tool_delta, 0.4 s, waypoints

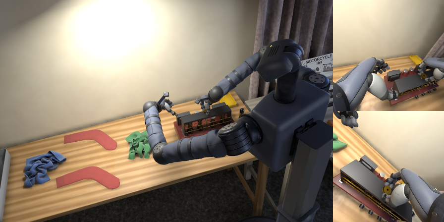R 96 1259 1418, 0 100 0, -36 0 93, 20, tips 16 28 124, 23 63 125, 6 63 125, -10 43 56, -22 42 51. L -87 1186 1367, 62 77 17, 26 0 -97, 70, tips 15 -4 124, 21 -89 126, 4 -90 125, -12 -90 122, -27 -92 108. Base. Camera 1455, -7 66 75, 99 11 0

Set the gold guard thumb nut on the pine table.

R506470484500500501485t499516495i499494498m500492497r499501500l500500500 L503500505500500500501t500500500i500500500m500500500r500500500l500500500 B500500500
